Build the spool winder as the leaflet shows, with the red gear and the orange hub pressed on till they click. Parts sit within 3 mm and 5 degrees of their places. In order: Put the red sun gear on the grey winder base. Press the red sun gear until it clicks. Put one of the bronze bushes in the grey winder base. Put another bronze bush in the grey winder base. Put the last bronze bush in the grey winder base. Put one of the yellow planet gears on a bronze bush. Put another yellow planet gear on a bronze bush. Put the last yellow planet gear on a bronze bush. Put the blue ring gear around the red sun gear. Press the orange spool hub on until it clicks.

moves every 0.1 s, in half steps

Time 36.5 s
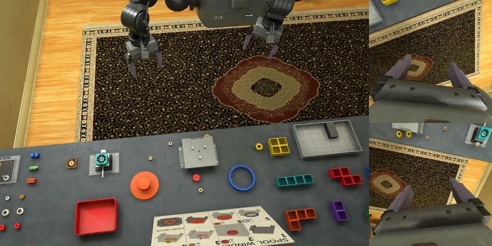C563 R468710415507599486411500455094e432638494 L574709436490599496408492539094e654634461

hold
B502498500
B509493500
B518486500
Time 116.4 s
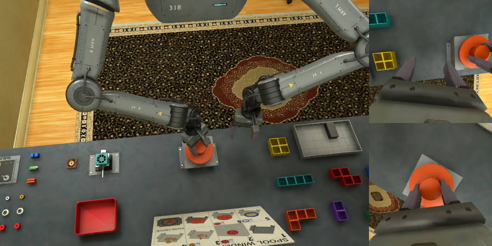C563 R519765357524594476430500429051e430672365 L560750363495595469402500517070e631646384

R500500500
hold
R500496500
R500476500
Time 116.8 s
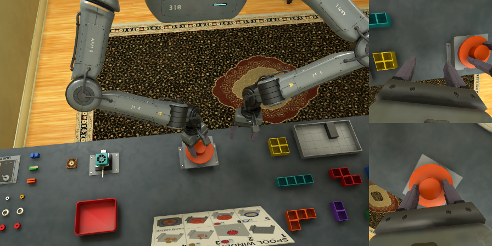C563 R519764357524594476430500429059e430672365 L560750363495595469402500517070e631646384

R497454503500500500520
R482440519
R466438537
R456440548
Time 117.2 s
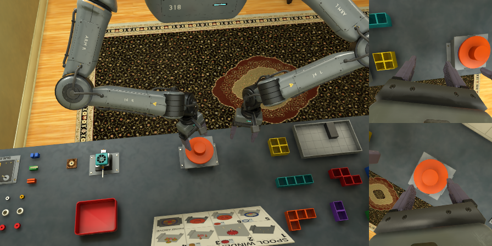C563 R514751363525594476430500429079e424669364 L559750363495595469402500517070e631646384

R451444552
R458454543
R468466532
R484484518
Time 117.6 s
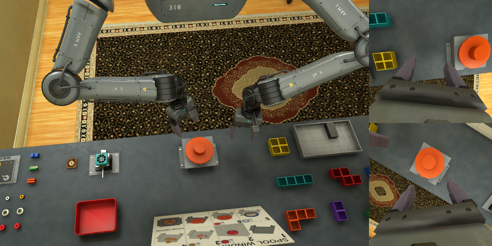C563 R506742371525594476430500429079e417665365 L559750363495595469402500517070e631646384

hold
hold
hold
R500500500
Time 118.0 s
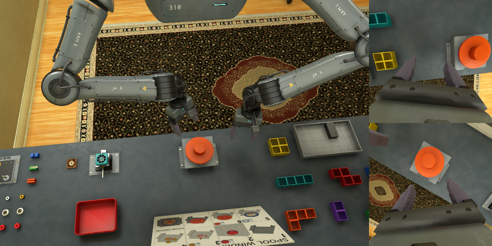C563 R505742372524594476430500429079e417665365 L560750363495595469402500517070e631646384

hold
hold
hold
hold
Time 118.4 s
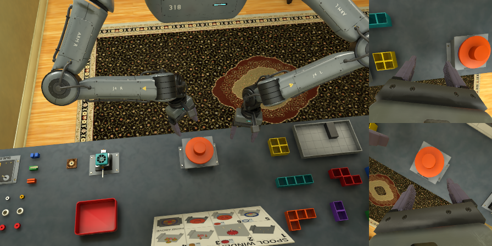C563 R505742372524594476430500429079e417665365 L560750363495595469402500517070e631646384

hold
hold
hold
hold
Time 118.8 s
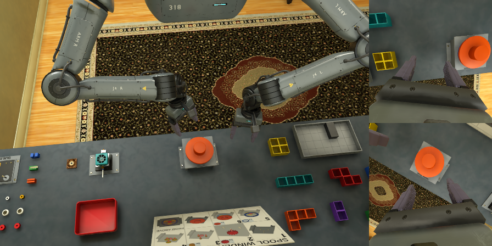C563 R505742372524594476430500429079e417665365 L560750363495595469402500517070e631646384

done
